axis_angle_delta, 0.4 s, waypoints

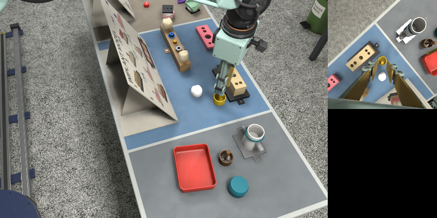R 1074 32 98, 0 0 -100, -75 -66 0, 36. Camera 689 -492 858, 18 53 -83, 95 -31 1

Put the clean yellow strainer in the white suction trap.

position: 0.0 0.1 -2.6; rotation: 0.79 0.55 0.27 0.1
